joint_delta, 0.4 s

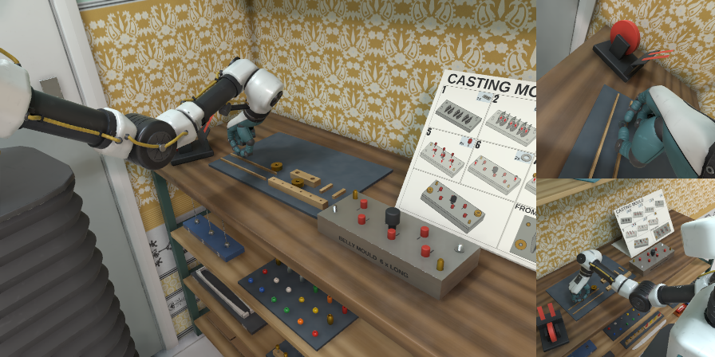R joints 50 -4 58 34 -96 -67, 594 -90 35, -7 2 -100, 22 98 0, 3, tips 18 33 107, 18 58 108, 7 44 68, -10 41 60, -22 40 55. Torso joints 332. Base. Camera -99 -854 522, 63 61 -48, 65 -75 -10

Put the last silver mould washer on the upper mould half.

R417607664581465588497t499503499i500497499m500500500r500500500l501500499 B500500500
